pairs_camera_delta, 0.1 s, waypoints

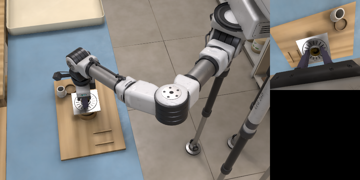R -188 36 1286, -3 60 80, -18 -79 59, 38. Base. Camera 1156, 2 -60 -80

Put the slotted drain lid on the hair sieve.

position x=+0 y=+1 z=+2 rotation rx=+0.0 ry=+0.1 rz=+0.0 grip=+12 | base forward=+0 left=+0 turn_left=+0.0
